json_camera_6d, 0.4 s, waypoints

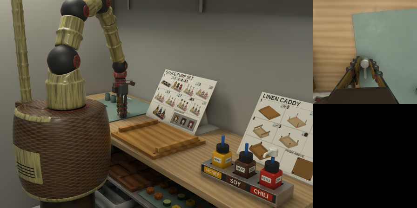R -204 52 2100, 0 96 27, -60 -22 77, 28. Base. Camera 664, 0 -96 -28
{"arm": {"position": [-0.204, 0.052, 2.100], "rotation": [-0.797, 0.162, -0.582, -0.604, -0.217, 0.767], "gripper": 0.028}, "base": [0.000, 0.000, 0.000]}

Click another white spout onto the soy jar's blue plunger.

{"arm": {"position": [-0.198, 0.033, 2.084], "rotation": [-0.818, 0.153, -0.555, -0.576, -0.220, 0.787], "gripper": 0.018}, "base": [0.000, 0.000, 0.000]}
